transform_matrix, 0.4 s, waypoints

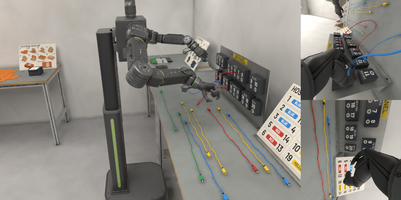R 433 -406 175, 30 -67 -68, 93 35 7, 13, tips 14 21 91, 14 57 92, 6 37 62, -8 34 55, -17 33 50. L 567 205 219, 63 -5 -78, -1 100 -7, 3, tips 14 -27 90, 15 -48 92, 6 -38 53, -9 -36 47, -18 -35 43. Base. Camera 16 -1562 687, 7 92 -38, 99 -10 -5
right matrix: -0.190 0.934 0.304 0.433 0.653 0.351 -0.671 -0.406 -0.733 0.071 -0.676 0.175; gripper: 0.013; thumb: 0.014 0.021 0.091; index: 0.014 0.057 0.092; middle: 0.006 0.037 0.062; ring: -0.008 0.034 0.055; little: -0.017 0.033 0.050
left matrix: -0.779 -0.011 0.627 0.567 -0.051 0.998 -0.046 0.205 -0.625 -0.068 -0.778 0.219; gripper: 0.003; thumb: 0.014 -0.027 0.090; index: 0.015 -0.048 0.092; middle: 0.006 -0.038 0.053; ring: -0.009 -0.036 0.047; little: -0.018 -0.035 0.043
base: 0.000 0.000 0.000

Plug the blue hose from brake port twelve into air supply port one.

right matrix: -0.194 0.931 0.308 0.432 0.654 0.357 -0.667 -0.406 -0.731 0.072 -0.678 0.175; index: 0.014 0.058 0.091; middle: 0.006 0.037 0.063
left matrix: -0.778 -0.001 0.629 0.608 -0.046 0.997 -0.055 0.185 -0.627 -0.072 -0.776 0.211; gripper: 0.000; thumb: 0.015 -0.036 0.087; index: 0.017 -0.039 0.088; middle: 0.006 -0.038 0.054; ring: -0.009 -0.037 0.047; little: -0.018 -0.034 0.044
